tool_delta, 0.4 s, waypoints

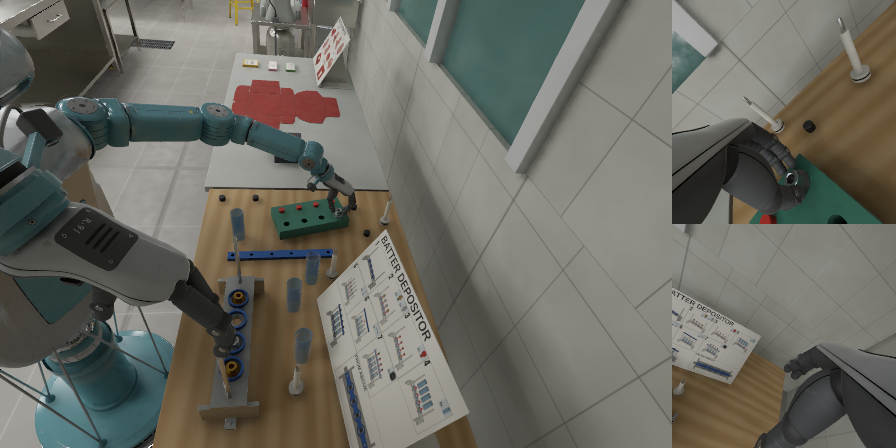R -127 314 179, 0 100 0, 99 0 -16, 96, tips 15 -12 123, 21 106 124, 4 106 125. L 98 793 907, 0 100 0, -99 0 -11, 23, tips 15 -28 125, 24 -66 126, 6 -67 126. Base. Camera 856, 8 69 72, 99 -11 0

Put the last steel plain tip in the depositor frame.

R500500500 L500500502500500500477t499498500i500508500m500509500
